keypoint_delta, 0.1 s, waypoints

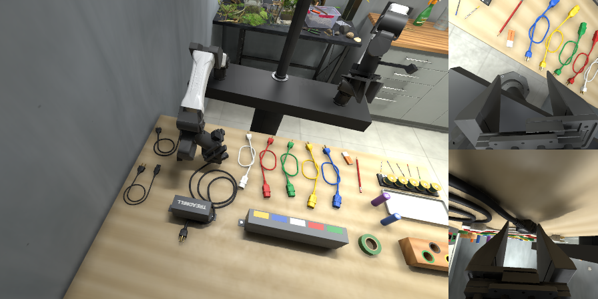R 28 692 480, 74 68 4, -9 4 100, 46. L 557 470 612, -11 90 -42, -86 -29 -41, 75. Camera 707, 6 80 60, 100 -7 0

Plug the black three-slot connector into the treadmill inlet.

R501500502501500503500500503
